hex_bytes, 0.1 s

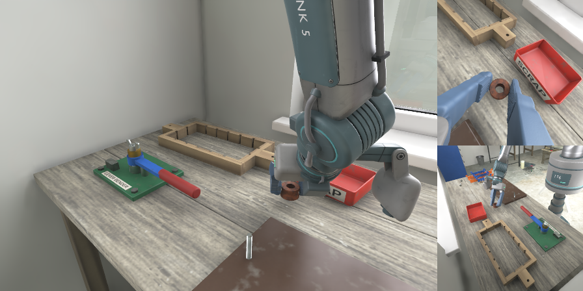R 149 291 438, 7 75 65, 99 1 -11, 35. Camera 333, -1 42 91, 100 3 0

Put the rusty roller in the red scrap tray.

89B82B7857EC800804FF4
